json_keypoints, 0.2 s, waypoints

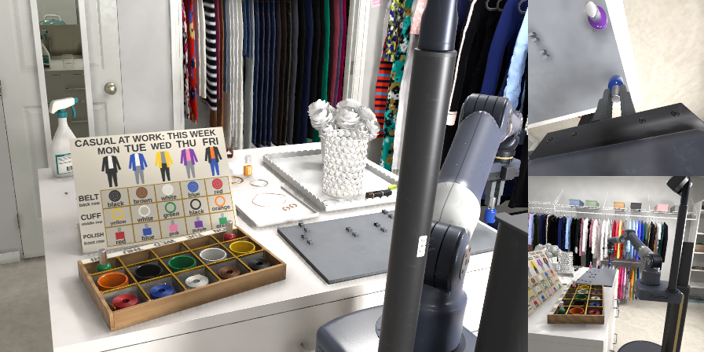R 431 -528 1017, -1 0 -100, -1 -100 0, 16. Base. Camera -624 626 1592, 86 -37 -34, -39 -92 3
{"arm": {"points": [431.8, -527.9, 1137.1, 430.7, -510.0, 1017.1, 430.5, -545.7, 1017.1]}, "base": [0.0, 0.0, 0.000]}

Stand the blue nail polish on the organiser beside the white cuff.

{"arm": {"points": [434.7, -513.3, 1177.2, 433.7, -503.5, 1057.1, 433.6, -523.5, 1057.2]}, "base": [0.0, -0.1, 0.000]}
